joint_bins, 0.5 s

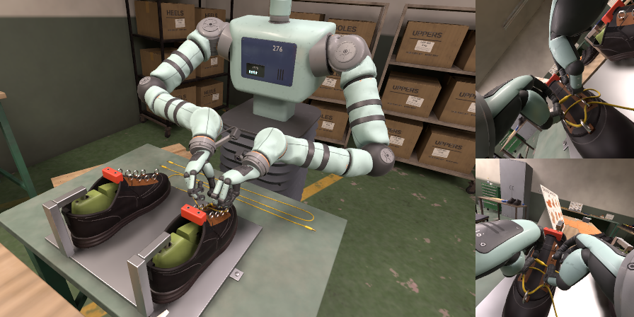R joints 63 25 -67 95 25 -68 126, 546 87 110, 24 55 -80, 97 -9 23, 6, tips 15 26 90, 15 53 91, 6 36 61. L joints 32 37 -42 113 5 -70 81, 551 125 104, 55 -5 -83, -82 12 -56, 0, tips 15 -32 90, 17 -43 92, 5 -38 54. Torso joints 242. Base. Camera 927 361 491, -76 -41 -50, -50 86 6

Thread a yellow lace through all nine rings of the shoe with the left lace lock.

118 120 128 126 89 134 141 16 128 128 128 128 128 128 128 128 128 119 141 126 129 88 164 133 0 127 127 128 128 128 128 128 128 129 128 128 128 128
